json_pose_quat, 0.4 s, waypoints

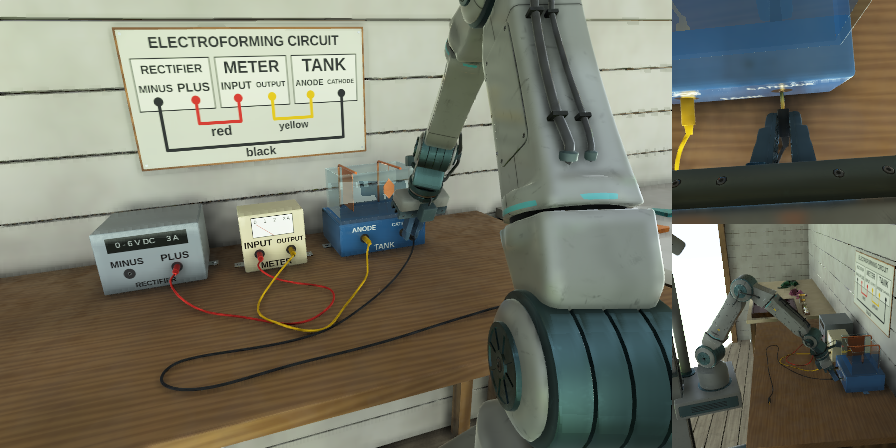R 583 -264 50, 44 -10 -89, -22 -98 0, 11. Base. Camera -65 273 347, 84 -45 -31, -48 -87 -5
{"arm": {"position": [0.583, -0.264, 0.050], "rotation": [0.024, 0.967, -0.107, 0.229], "gripper": 0.011}, "base": [0.000, 0.000, 0.000]}

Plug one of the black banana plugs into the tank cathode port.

{"arm": {"position": [0.600, -0.268, 0.050], "rotation": [0.027, 0.966, -0.114, 0.229], "gripper": 0.000}, "base": [0.000, 0.000, -0.001]}
